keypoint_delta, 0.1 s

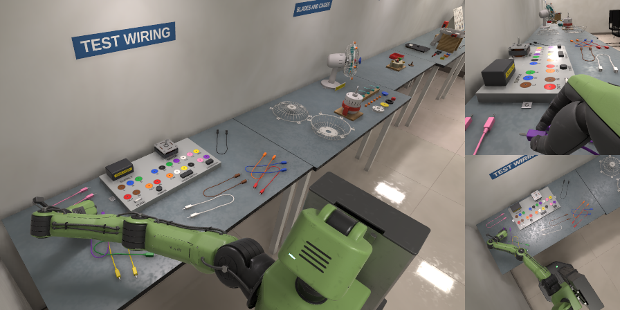R -464 901 782, -25 79 56, 84 -11 53, 1, tips 16 35 124, 16 57 126, 6 46 63, -10 43 56. Base. Camera 957, 5 61 79, 100 -9 0

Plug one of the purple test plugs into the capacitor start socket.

R487455510515513484503511484t501512496i502488496m500499501r500500500 B500500500
